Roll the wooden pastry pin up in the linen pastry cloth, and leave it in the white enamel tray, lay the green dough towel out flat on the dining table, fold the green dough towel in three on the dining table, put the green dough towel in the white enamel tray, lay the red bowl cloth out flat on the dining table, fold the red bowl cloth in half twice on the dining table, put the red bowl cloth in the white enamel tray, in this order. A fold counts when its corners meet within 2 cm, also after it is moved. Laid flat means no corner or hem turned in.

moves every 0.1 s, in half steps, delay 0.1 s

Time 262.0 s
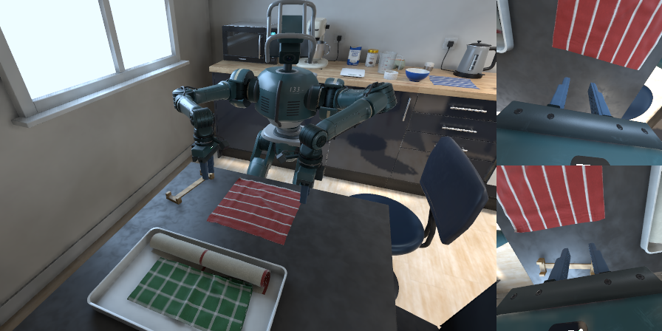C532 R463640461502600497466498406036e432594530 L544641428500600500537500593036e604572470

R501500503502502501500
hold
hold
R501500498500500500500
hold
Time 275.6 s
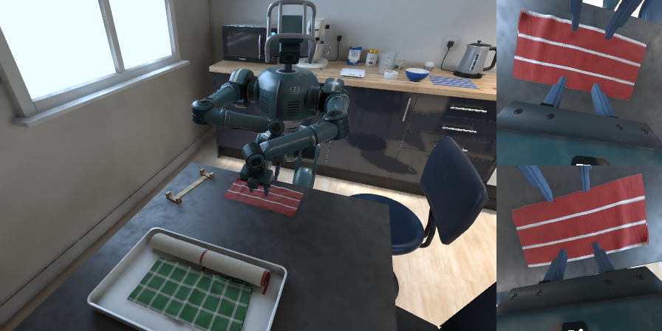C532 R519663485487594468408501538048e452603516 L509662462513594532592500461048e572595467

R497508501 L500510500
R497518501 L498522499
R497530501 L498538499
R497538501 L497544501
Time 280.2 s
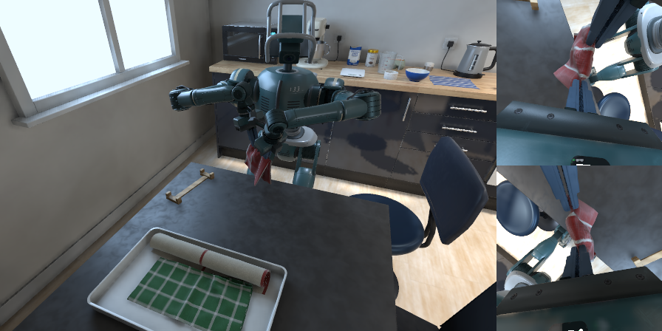C532 R505630498526596492419518444003e426598536 L516634482492586550576473559004e594577468

R483512516527442471500 L521496545498452483500e540468514
R489512526524450472500 L526498550501460485500e540472514
R499510540520460475500 L528500558505466487500
R515510562519476481500 L532506571506478489500
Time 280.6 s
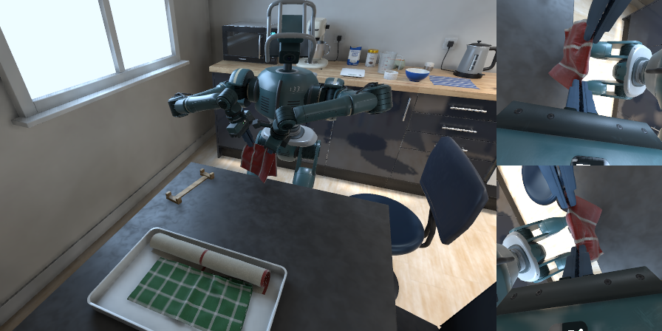C532 R501631502542589515453535419003e424606540 L521633492486584552545459579004e602572470

R525512577516488486500 L534512581508490493500
R528526576515496492500 L530528575510498494500
R523544562512500495500 L524544561510500494500e505512496
R515564540508500498500 L516564538506500497500e491524491
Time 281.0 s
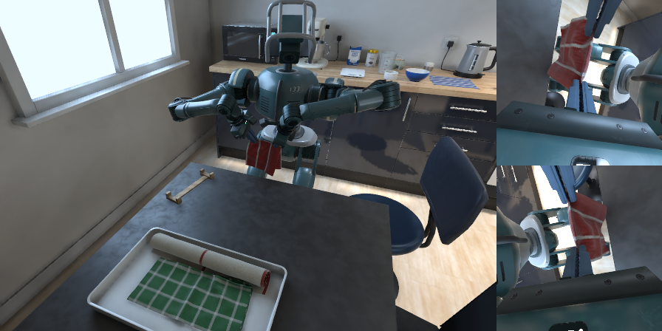C532 R506634516549582529467548419003e422612544 L528636507485582555533451581004e608572471

R508580520 L508580518e487532486
R502588505 L503586504e479538484
R497584494496500503500 L498582492496500503500e480532487
R487568473491500504500 L488566471489500503500
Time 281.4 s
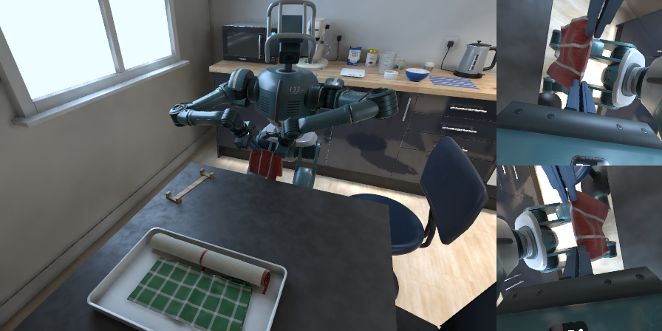C532 R508647522550580532468552420003e422620548 L530649512486580558532448579004e606578469

R479550450486500506500 L480548448486500506500
R469528427480500508500 L470528425483500507500
R463514408480500508500 L465516409480500508500
R459510399485500508500 L460508400484500505500
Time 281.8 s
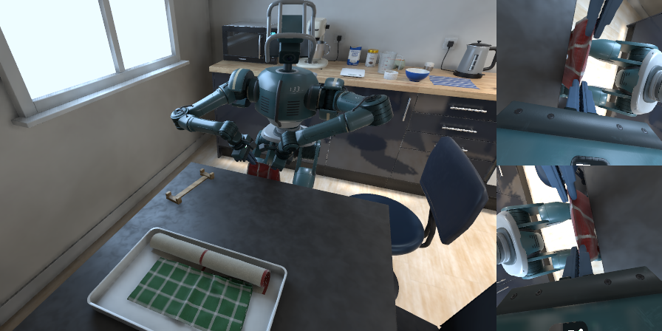C532 R504661512547585525466543416003e423624548 L526662503483585551534457583004e602582467

R460514401491500504500 L460510400492500502500e472516494
R460520404500500500500 L463518403501500498500e464530492
R463526412509500496500 L466526411509498496500e455542492
R471532430516500495500 L473532431516498495500e447550492
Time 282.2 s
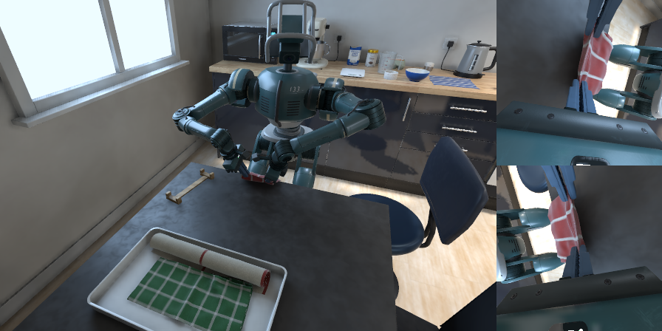C532 R497663494545588519465536413003e427623541 L519664485481587545535463586004e596586466

R478536452517500493500 L481536451517500493500
R488530476514500494500 L490528472514500494500
R494520490511502497500 L496518486509500496500
R499510497 L500510496
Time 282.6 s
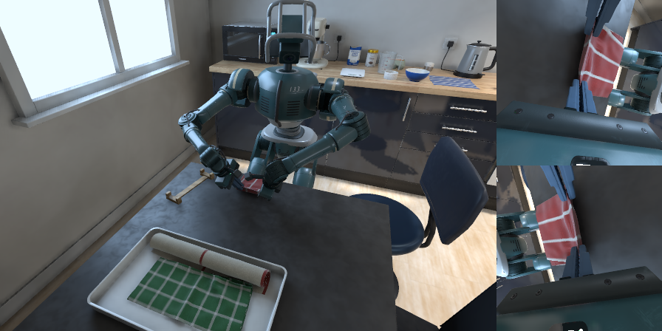C532 R491670480549582529468548419003e435624533 L513671471485582555533451581004e586596465

hold
hold
hold
R497502496 L498500495
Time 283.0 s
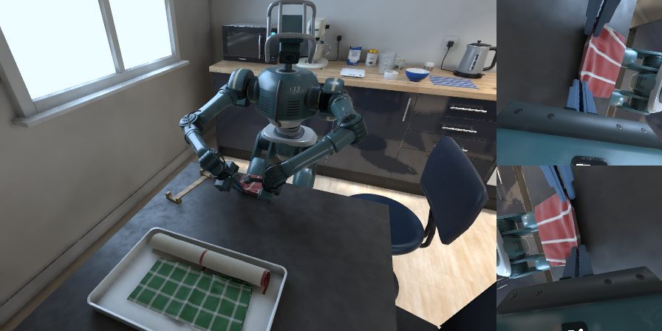C532 R491671480550581531467550420003e436625532 L513672471486581557533450580004e585597465

R496502491500498500508 L497500489500500500509
R495500488 L496498486
R495496488500500500517 L496496486500500500519
R494492486 L493494487
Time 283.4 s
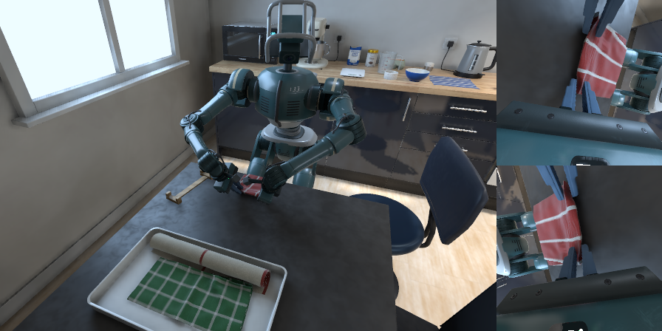C532 R490671478550581531468551420015e437625531 L512672469486581557533450580017e584598465

R493494483 L493494487
R495496484 L492496485
R495496484499500502500 L493498483
R487494477496500503500 L494496477496500500500
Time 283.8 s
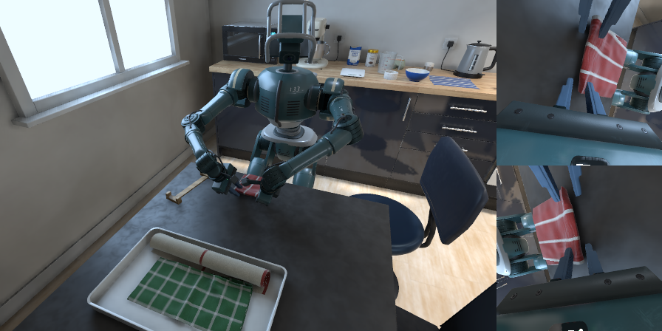C532 R489670475550581531468551420024e438624529 L511671466486581557533450580024e582598465

R481488476492498507500 L498488470491500500500
R475474491483496516500 L511472474477502501500
R472458510473496526500 L527458487461504502500
R469448529464496533500 L543448500450504501500
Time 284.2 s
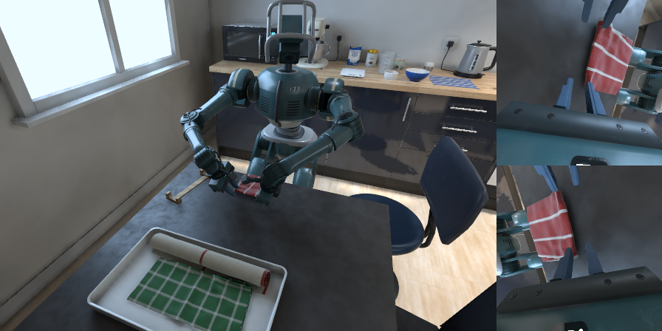C532 R485666472542587524465540415024e438620528 L512667461486587547534460585024e582595465

R471446537462494534500 L548446507450506501500
R478458533471494525500 L538458509462506500500e546420520
R486472522482496517500 L524472506475504500500
R495488509 L512490504488500498500
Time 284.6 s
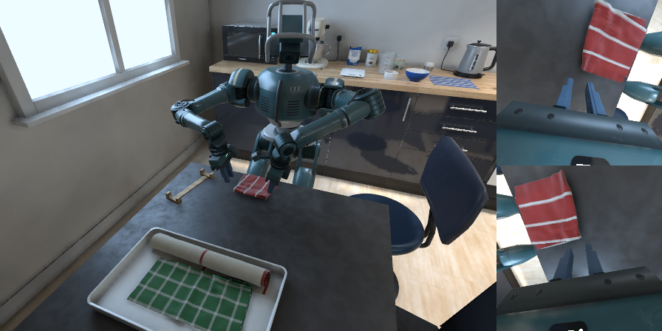C532 R479656479522598503463511408024e426613538 L520658462487598518537488592024e595577468

R499496502 L504498500496500498500
R500500500
L500500500
R501502503500498500476 L501500503500500500476
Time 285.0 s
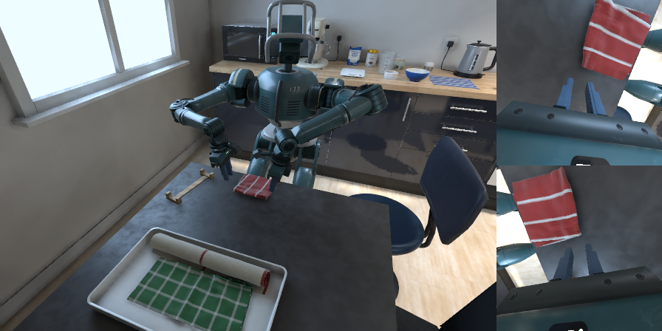C532 R479655479520598501463509408024e425611539 L521657462487598514537491592024e596573469

R503506511499494502500 L505504512498494499500
R507512524497488505500 L511512522498488495500
R515522549495476509500 L522522544496476491500
R521530572495464513500 L531532564493466487500e504490505
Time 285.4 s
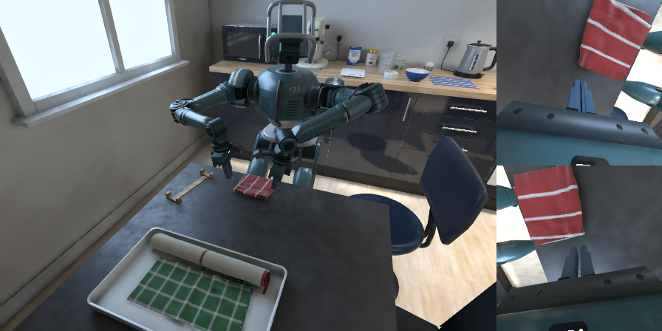C532 R480657483517599501468506405002e424612540 L523659465489599513531491595000e596572469

R526538588494456515500 L539538580491458486500e507504499
R527542594495454518500 L540542582491454486500e503512495
R526542584496458516500 L536542573491458486500e488514493
R521540568498466512500 L529542561492466489500e476512494
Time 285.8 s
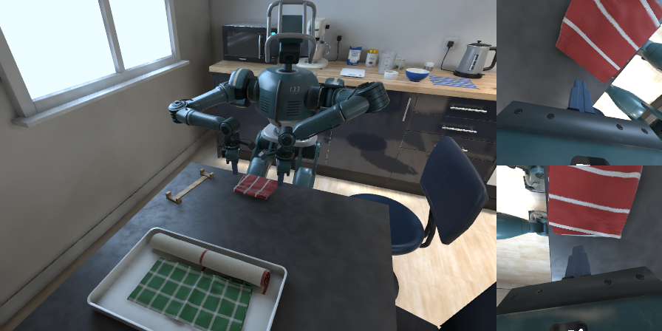C532 R485665501505600500499500400000e422614544 L531667481496600504501496600000e597572470

R512538541501478507500 L519540537494478494500e478512495
R507534522501488503500 L508536520497488496500e487526491
R502528508 L501526507e497532489
R502516501 L499516502500498500500e505526491
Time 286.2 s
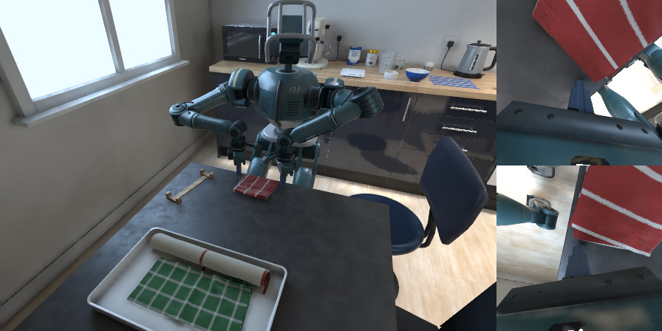C532 R488672508500600500513500401000e422617545 L534674488500600500488500599000e593576468

R500508500 L501508498
hold
hold
R500504500
R500506500
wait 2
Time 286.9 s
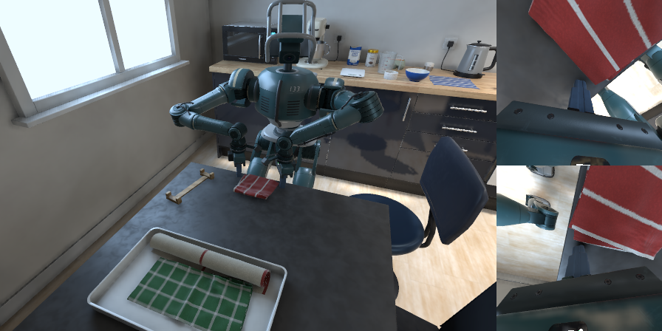C532 R488674509500600500513500401000e422618546 L534676488500600500487500599000e593579467

L500502500
R503506499 L497502501
R505506498 L494502503
R509506496 L488502505
R514506494 L486502506
R517504493 L484502505
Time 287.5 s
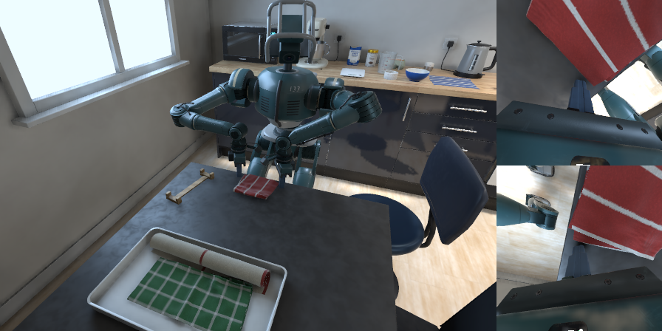C532 R488674508500600500513500401000e423618545 L533676489500600500487500599000e592579467

R517504493 L486502504
R514504494 L486502504
R512504495 L489502503
L492502502
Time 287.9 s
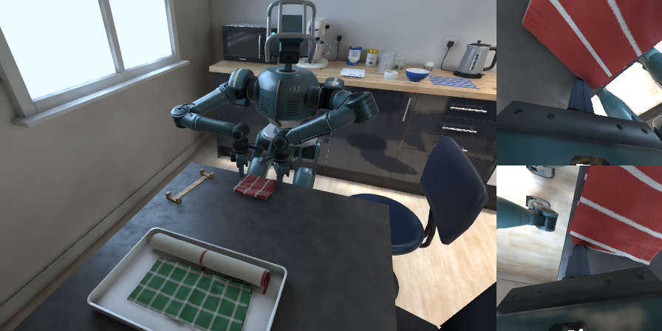C532 R490674508500600500513500401000e424619543 L531676490500600500487500599000e590579467

hold
R505504498
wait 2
R503502499 L501502498
R500500500 L505500498
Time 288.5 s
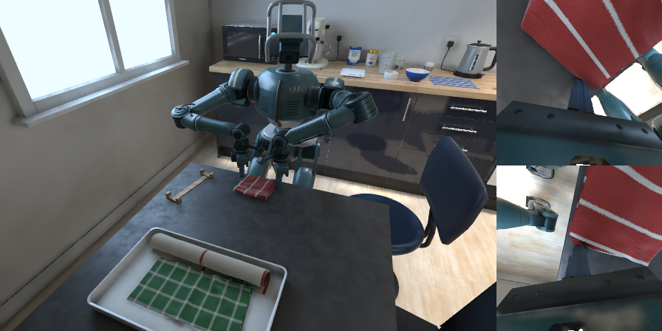C532 R491674507500600500513500401000e425619542 L530676490500600500487500599000e589580467

R495496502 L512494495
R489490503 L514488494
R495482504499506497500 L509482500503506504500
R504478505498514492500 L502480510502514508500
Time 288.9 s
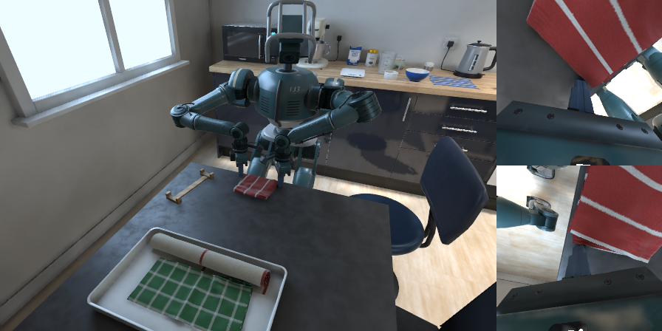C532 R490673508501600500513500401000e424618543 L532674489500600500487500599000e592579467

R519482508495526484500 L490484522503526515500
R531488510494536477500 L479488534506536523500
R540496510496544473500 L474496541506544528500
R542500511497546471500 L473500542503546529500e518516496
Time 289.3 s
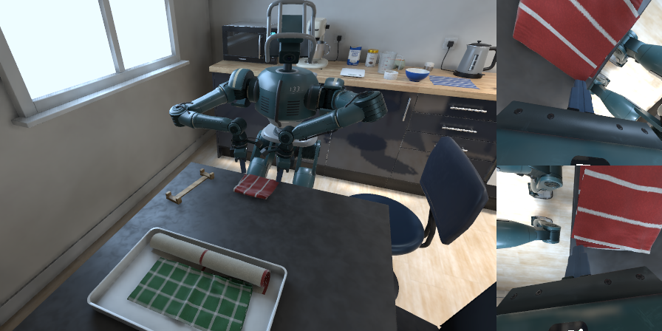C532 R494670510513599495492496400000e422619547 L530671495487599505509496600000e597579467

R536504510499540472500 L478504538502538526500e510516498
R526508507501528478500 L482508529500528521500
R516510504500516487500 L490510515500516513500
R508508502500508496500 L496508507
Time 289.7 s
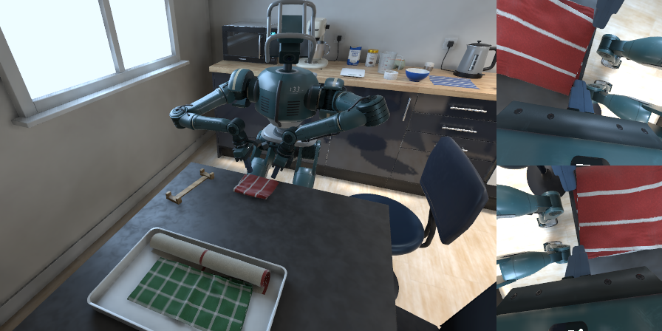C532 R501671511528595490466500406000e420624553 L525672502472595511534499594000e599582467

L499504502499502502500
R500502500
hold
hold
R500502500 L500504500
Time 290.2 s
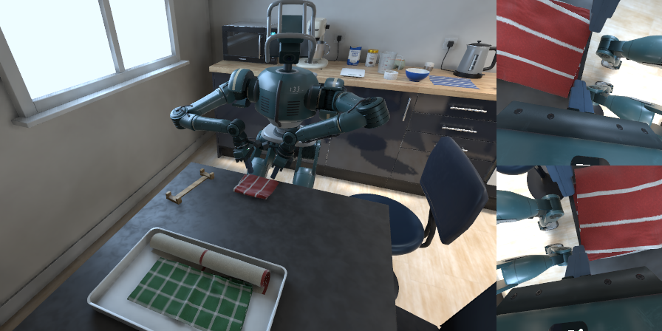C532 R501672511529595489464500407000e420625554 L525673502471595511535500594000e600583467

R500504500 L500506500
R500508500 L499508497
R499510502 L499510497
R499510502 L499510497
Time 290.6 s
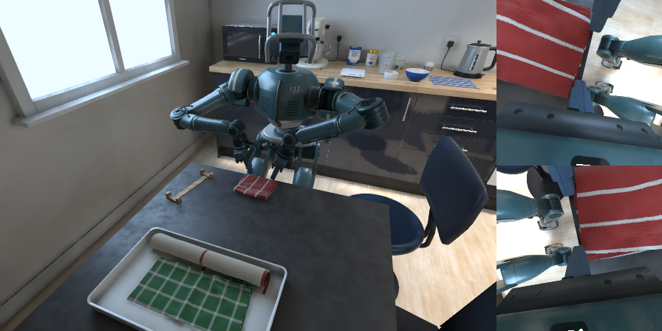C532 R501673511529595489465500406000e420625554 L525674502471595511535500594000e599584466

R500508500 L501508498
L501506498
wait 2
R497508501
R496506503
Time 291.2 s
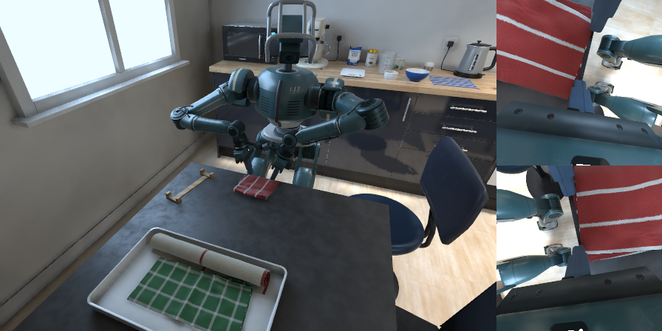C532 R501673511529595489465500406000e420626554 L525674502471595511535501594000e599585466

R494506503
R489506503
R486506504
R486506506
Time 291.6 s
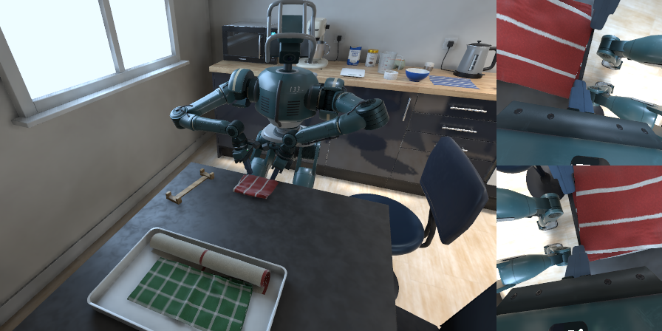C532 R500673512529595488465500406000e419625555 L525674502471595511535501594000e599585466

R486504506
R486504504e493490510
R490504502
R495502502
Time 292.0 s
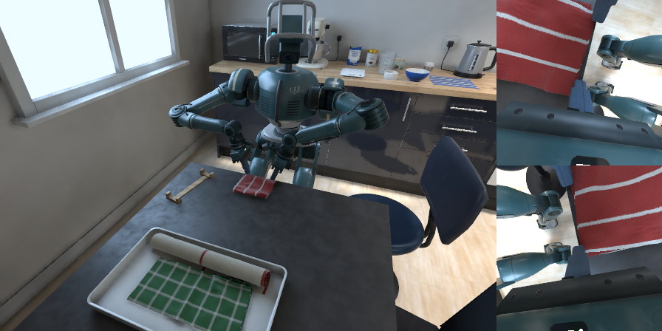C532 R498673513529595489465500406000e418624558 L525674502471595511535501594000e599585466

R497502501
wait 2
R497502501
hold
R496502500
